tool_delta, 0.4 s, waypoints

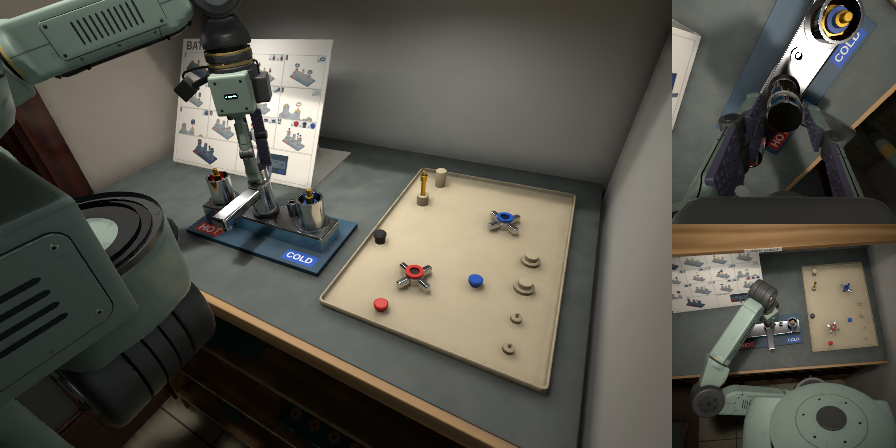R -156 264 542, 0 100 0, 4 -1 -100, 42. Base. Camera 403, -5 59 81, 100 9 0

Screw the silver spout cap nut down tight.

R500500500500500500484
